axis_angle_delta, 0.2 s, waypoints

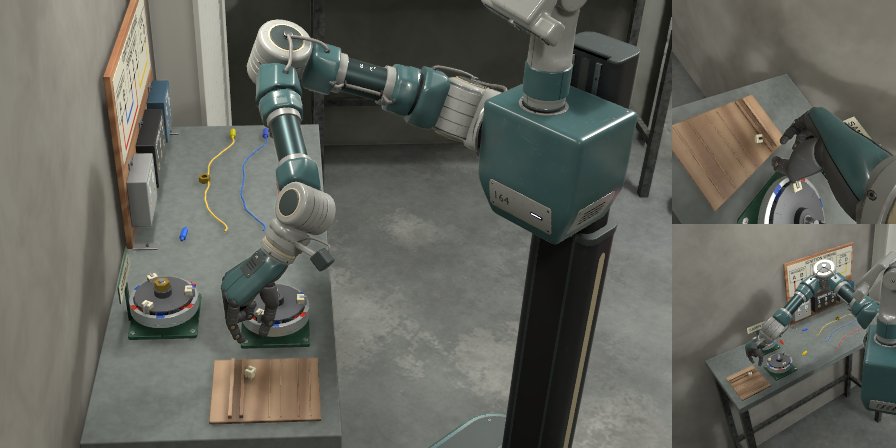R 573 -128 69, 0 1 -100, 97 -26 -1, 11, tips 15 28 125, 15 66 125, 7 43 71, -10 41 64, -21 38 58. Base. Camera 1256 846 1063, -55 -62 -55, -75 66 1

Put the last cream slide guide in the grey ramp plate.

position: 1.4 0.8 -0.5; rotation: -0.01 -0.01 1.00 17.0; gripper: 1.2; thumb: 0.0 -0.1 0.0; index: 0.0 0.0 0.0; middle: 0.0 0.0 0.1; ring: 0.0 0.0 0.1; little: 0.0 0.0 0.1
base: 0.0 0.0 0.0
